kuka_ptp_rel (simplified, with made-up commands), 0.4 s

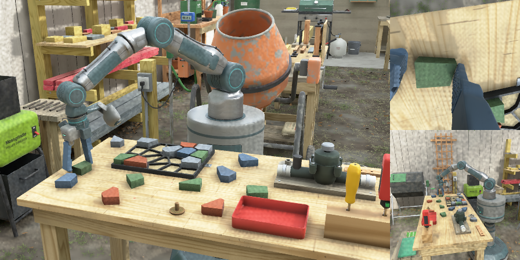R joints 45 53 70 -1 65 -97, 487 -467 29, -12 9 -99, -78 61 15, 70. Torso joints 132. Base. Camera 1851 46 625, -94 -9 -33, -10 100 -1

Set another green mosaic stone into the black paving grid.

PTP_REL {A1 -0.11, A2 -0.07, A3 0.28, A4 -0.22, A5 -0.52, A6 0.25}
GRIP(49.3)
